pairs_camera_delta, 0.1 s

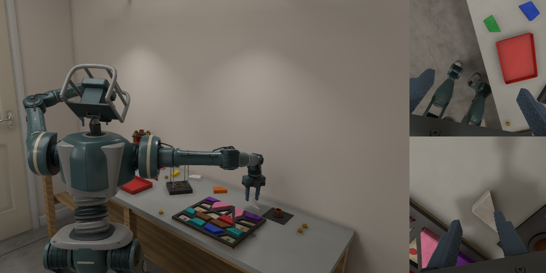R 244 317 1578, -6 97 25, 95 -2 30, 43. L -596 -72 1662, -4 97 26, 93 -7 37, 110. Base. Camera 764, 4 -96 -26

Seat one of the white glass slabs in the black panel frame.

R: position x=+6 y=+4 z=+7 rotation rx=+0.4 ry=-2.3 rz=-1.1 | L: position x=+0 y=+0 z=+0 | base forward=+0 left=+0 turn_left=+0.0
